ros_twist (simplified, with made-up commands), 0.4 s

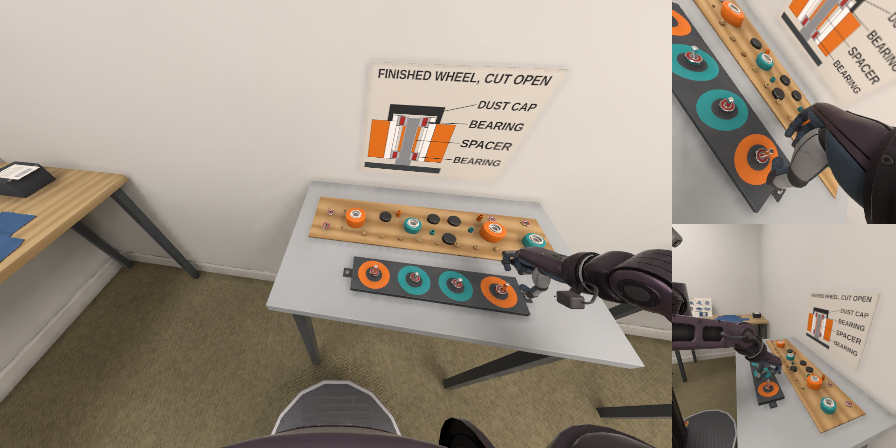R 357 -376 927, 0 -1 -100, 98 17 0, 20, tips 13 17 91, 14 61 92, 6 37 62, -8 33 55, -18 33 50. Base. Camera 128 -3 1362, 66 1 -75, 1 -100 0

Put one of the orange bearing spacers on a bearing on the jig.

twist: {linear: {x: 0.000, y: 0.000, z: 0.003}, angular: {x: 0.00, y: 0.00, z: 0.00}}
gripper: {position: 0.025}
thumb: {thumb_x: 0.003, thumb_y: -0.012, thumb_z: 0.015}
index: {index_x: 0.000, index_y: 0.017, index_z: 0.020}
middle: {middle_x: -0.003, middle_y: 0.002, middle_z: 0.025}
ring: {ring_x: 0.000, ring_y: 0.000, ring_z: 0.000}
little: {little_x: 0.000, little_y: 0.000, little_z: 0.000}
cmd_vel: {linear: {x: 0.000, y: 0.000}, angular: {z: 0.000}}
